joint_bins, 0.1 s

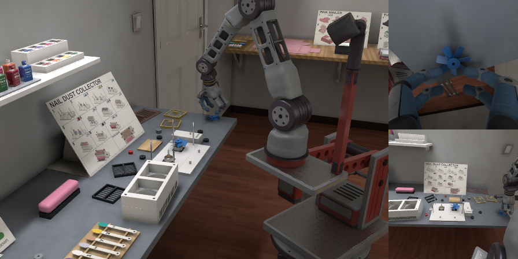R joints 83 21 122 -24 38 14, 309 -457 818, -25 -5 -97, 22 -98 0, 35, tips 18 -25 131, 18 25 131, -18 25 131, -18 -26 131. Torso joints 276. Base. Camera 1489 954 1530, -55 -73 -40, -80 60 0

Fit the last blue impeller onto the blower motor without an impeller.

128 128 128 128 127 128 71 128 128 128 128 128 128 128 128 128 128 128 128 128 128 128 128
